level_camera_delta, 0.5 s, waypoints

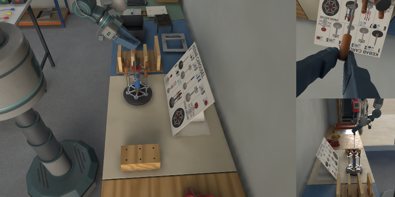R -48 546 787, 77 64 -7, 11 -1 99, 14. Base. Camera 944, 0 75 66, 100 -1 0

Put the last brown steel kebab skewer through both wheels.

R499504510501499500486 B500500500
